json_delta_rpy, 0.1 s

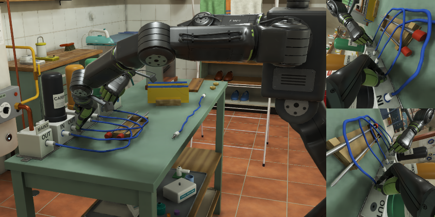R 680 -76 55, 50 1 -87, -1 100 0, 0, tips 20 35 126, 18 51 126, 6 43 70, -10 41 62, -21 40 56. L 679 143 55, 51 -1 -86, 0 100 -1, 0, tips 18 -36 125, 17 -52 126, 7 -44 71, -10 -41 63, -21 -40 57. Base. Camera 33 1179 474, 30 -91 -29, -95 -31 -1

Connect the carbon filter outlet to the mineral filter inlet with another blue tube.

{}
